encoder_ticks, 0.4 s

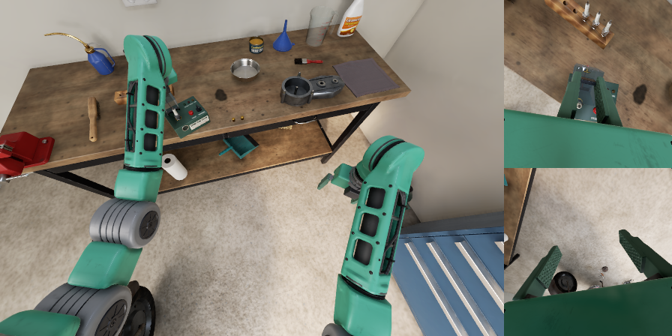R joints -8 -1 74 36 126 140 134, 526 -160 949, 0 0 -100, 0 -100 0, 104. L joints 19 8 63 48 119 108 3, 572 550 1064, 28 56 -78, 90 -44 0, 24. Torso joints 297. Camera 255 27 1497, 38 18 -91, 44 -90 0
1955,2035,2886,2461,3482,3640,3575,104,2268,2138,2765,2597,3403,3282,2082,24,297

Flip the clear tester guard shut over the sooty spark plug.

1956,2035,2885,2463,3483,3638,3576,104,2212,2003,2824,2680,3353,3321,2106,20,298
